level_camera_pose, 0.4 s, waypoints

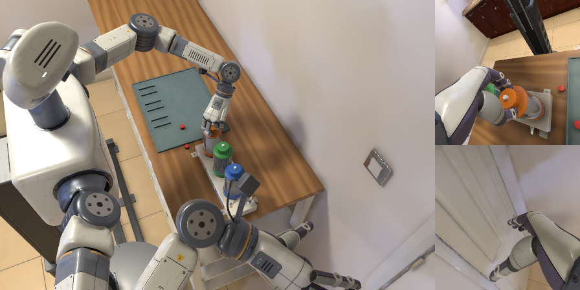R 185 603 218, 81 48 32, 43 -12 -90, 96, tips 15 -12 123, 21 106 124, 4 106 125, -13 107 122, -28 104 102. L -12 1084 873, 0 100 0, 49 0 87, 34, tips 14 -22 124, 24 -71 125, 7 -71 125, -10 -43 56, -22 -42 51. Base. Camera 1269, 1 81 59, 100 -1 0
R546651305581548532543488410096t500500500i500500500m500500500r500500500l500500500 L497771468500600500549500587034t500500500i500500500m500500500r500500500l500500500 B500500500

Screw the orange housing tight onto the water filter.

R546651305581548533543488410096 L497771468500600500596500527019t502472491i498515496m500513496l501500500
